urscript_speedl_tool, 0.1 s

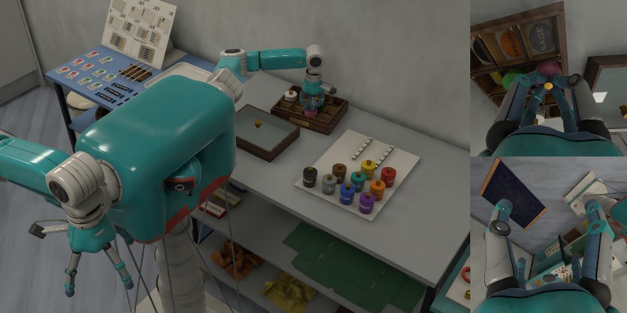R -271 803 647, 0 100 0, 60 0 80, 126, tips 0 -73 123, 72 0 123, 0 72 123, -72 0 123. L 251 1228 1724, -1 100 0, 5 0 -100, 10, tips 0 12 123, 12 0 122, 0 -12 123, -11 0 123. Base. Camera 2109, -2 65 76, 100 3 0

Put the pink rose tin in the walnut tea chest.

speedl(in_tool([0.000, 0.000, 0.000, 0.00, 0.00, 0.00]), a=5) # right
rq_move(0) # right
set_thumb([0.000, 0.000, 0.000]) # right
set_index([0.000, 0.000, 0.000]) # right
set_middle([0.000, 0.000, 0.000]) # right
set_ring([0.000, 0.000, 0.000]) # right
speedl(in_tool([0.001, -0.004, 0.000, 0.00, 0.00, 0.00]), a=5) # left
rq_move(255) # left
set_thumb([0.000, 0.029, 0.023]) # left
set_index([0.039, 0.000, 0.029]) # left
set_middle([0.000, -0.045, 0.036]) # left
set_ring([-0.039, 0.000, 0.031]) # left
set_base([0.000, 0.000, 0.00])
